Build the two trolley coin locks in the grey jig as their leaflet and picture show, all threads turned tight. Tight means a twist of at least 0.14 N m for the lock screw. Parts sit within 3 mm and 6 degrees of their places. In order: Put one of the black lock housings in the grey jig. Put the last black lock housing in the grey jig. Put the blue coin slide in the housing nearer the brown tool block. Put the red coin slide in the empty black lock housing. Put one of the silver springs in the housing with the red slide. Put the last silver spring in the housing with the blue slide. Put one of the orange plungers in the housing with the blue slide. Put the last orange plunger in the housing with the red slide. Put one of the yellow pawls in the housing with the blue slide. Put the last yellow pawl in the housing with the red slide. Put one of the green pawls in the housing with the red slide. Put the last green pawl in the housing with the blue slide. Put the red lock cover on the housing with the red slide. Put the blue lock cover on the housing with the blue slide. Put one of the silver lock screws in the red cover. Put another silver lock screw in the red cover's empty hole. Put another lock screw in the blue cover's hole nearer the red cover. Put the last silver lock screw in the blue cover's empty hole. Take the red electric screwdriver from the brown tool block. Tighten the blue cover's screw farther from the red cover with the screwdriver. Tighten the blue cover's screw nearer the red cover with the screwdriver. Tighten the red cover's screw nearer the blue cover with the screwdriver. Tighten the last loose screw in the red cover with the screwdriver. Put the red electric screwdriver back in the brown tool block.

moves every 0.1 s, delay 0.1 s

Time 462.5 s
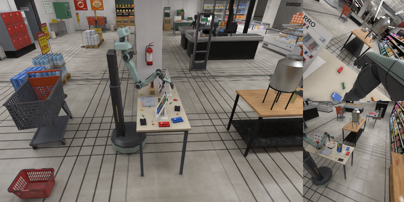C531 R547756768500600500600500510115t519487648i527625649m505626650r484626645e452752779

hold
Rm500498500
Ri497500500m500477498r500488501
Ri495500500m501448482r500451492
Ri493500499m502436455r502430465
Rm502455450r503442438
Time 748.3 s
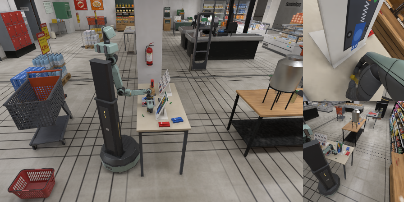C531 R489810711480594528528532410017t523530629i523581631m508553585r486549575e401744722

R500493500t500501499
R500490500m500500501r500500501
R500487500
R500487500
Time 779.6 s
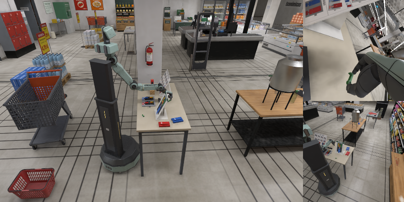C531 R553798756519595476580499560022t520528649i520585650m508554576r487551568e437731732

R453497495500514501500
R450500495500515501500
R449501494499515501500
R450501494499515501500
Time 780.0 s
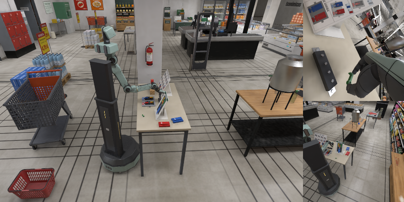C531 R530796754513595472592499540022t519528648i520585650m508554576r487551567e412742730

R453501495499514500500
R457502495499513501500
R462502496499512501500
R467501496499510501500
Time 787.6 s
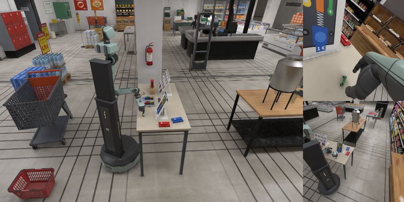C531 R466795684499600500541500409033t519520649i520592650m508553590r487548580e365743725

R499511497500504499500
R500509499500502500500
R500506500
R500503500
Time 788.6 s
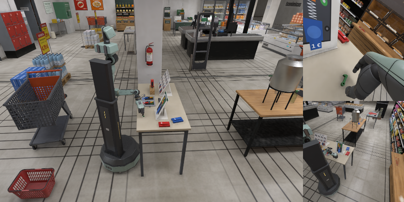C531 R465800683500600500536500407033t519520649i520592650m508553590r487548580e366744725

R507509502
R504514501
R502514501
R500512501
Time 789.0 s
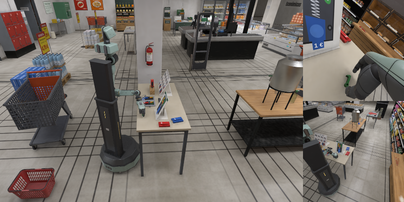C531 R468804684500600500536500407033t519520649i520592650m508553590r487548580e368744725

R500508500
R500505500
hold
hold
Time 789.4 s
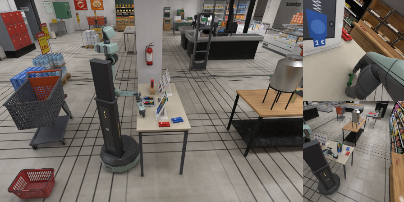C531 R468808684500600500536500407033t519520649i520592650m508553590r487548580e368744724

Rt500502500i500498500
Rt500506500i500495500
Ri500495500
Rt500505500i500495500
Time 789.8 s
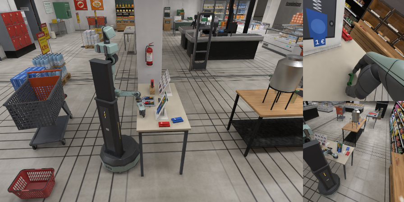C531 R468808684500600500536500407027t519525649i520588650m508553590r487548580e368744724

Rt500504500i500495500
Ri500495500
Rt500501500i500498500
Rt501504499i501495499m500500498r500500499
Rt501507498i501493498m500499496r500500496
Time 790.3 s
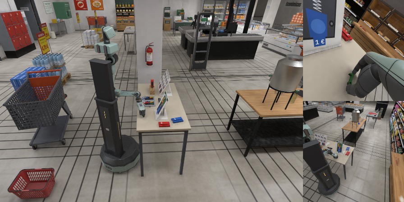C531 R468808684500600500536500407023t519526649i520585650m508553589r487548579e368744724

R500501500
Rt500509499i500493499m500500496r500500496
R500500500m500500496r500500497
Rt500508499i501492499m500500496r500500497
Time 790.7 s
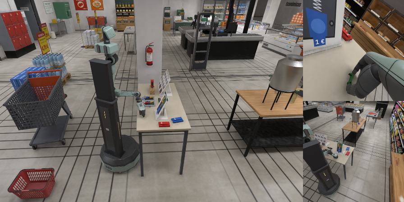C531 R468808684500600500536500407022t520527648i520585650m508552584r487548575e368744724

Rm500500496r500501497
Rt500506499i501493499m500500496r500501497
Rt500503499i500496499m500501497
R500499500m500501500r500501499
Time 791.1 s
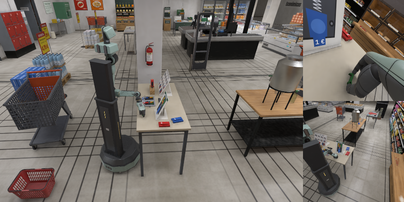C531 R468808684500600500536500407022t519527649i520585650m508552579r487549571e368744724

Rm500501502r500501501
R500497500m500500503r500500502
R500495500500499500500
R500490501500497500500
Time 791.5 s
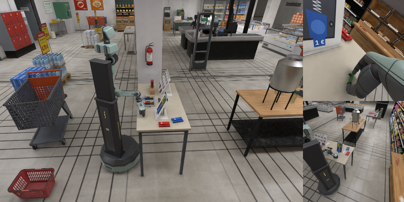C531 R468807684500600500537500407023t519527648i520585650m508553581r487550572e368744725

R501486504500495500500t501506499i501494499
R503483512500493500500t501507499m500500499r500501499
R505481520500490500500t500508499i501493499m500500497r500501498
R508485531500487500500t500508499i501492499r500501497
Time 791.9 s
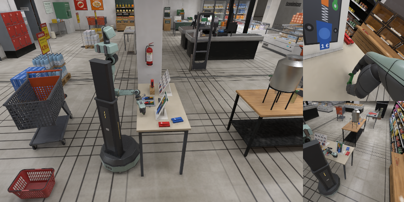C531 R469799689500600500547500412022t520527648i520585650m508553580r487550571e366744724

R511490540500485500500m500501497r500501497
R513495546500483500500m500501497
R514498549501482500500r500501498
R515500549501482500500
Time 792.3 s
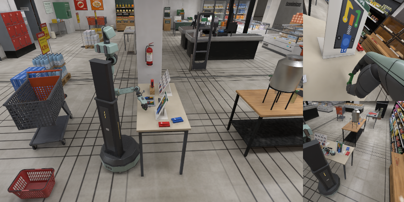C531 R474796709500600499567499426022t519527648i520584650m508554576r487552568e365743719

R515500550502482500500
R514500550502482500500
R514500550501482500500
R514500550501482500500
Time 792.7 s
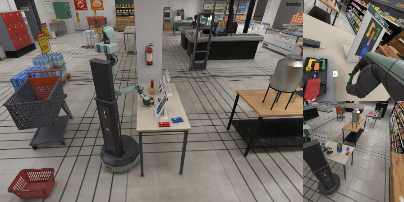C531 R480796728500600499583499444022t519527648i520584650m508554576r487552567e369744717

R514501550502482500500
R515500550502482500500
R515500550501482500500
R514500548501483500500
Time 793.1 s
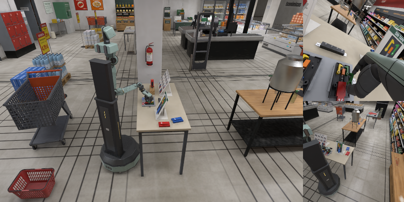C531 R486796750500600499595500468022t519527648i520584650m508554576r487552567e377745718

R513500544501484500500
R511500540501486500500
R510500535501488500500
R509500530502489500500
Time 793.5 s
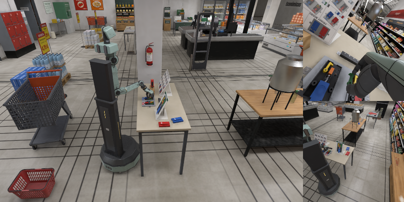C531 R491797769500600499600500491022t519527648i520584650m508554576r487552567e386745722

R508500527502490500500
R506501521501492500500
R505502515500495500500
R503505508t501507499i501494499
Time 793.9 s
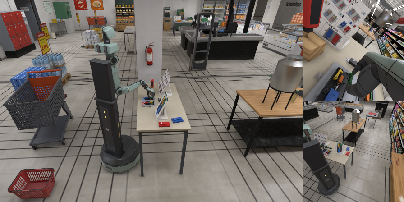C531 R494797780500600499600500504022t519527648i520584650m508554576r487552567e392745726

R501506502501499500500t500504499i500496499m500500501r500499501
R499505500m500499503r500498503
Rm500499504r500498504
Ri500496500m500499504
